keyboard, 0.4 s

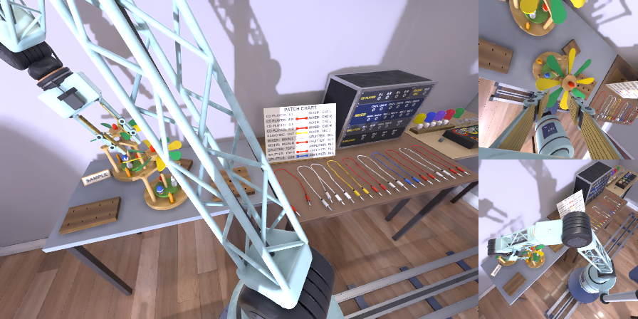R -408 387 558, 42 91 6, 77 -39 50, 50. Base. Camera 722, 0 64 77, 100 0 0

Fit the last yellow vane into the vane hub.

> d40 f5 w38 k1 e11 j20
